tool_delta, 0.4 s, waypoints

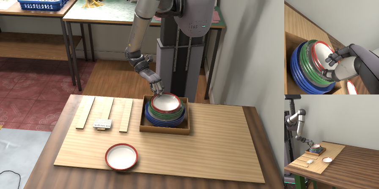R 70 692 876, 22 94 -26, 59 -34 -73, 16, tips 12 24 105, 20 53 105, 5 54 105, -8 34 55. Base. Camera 796, 0 62 78, 100 -1 0

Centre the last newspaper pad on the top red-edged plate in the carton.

R488495478503497506518t500488500i500512500m500513500r500501500
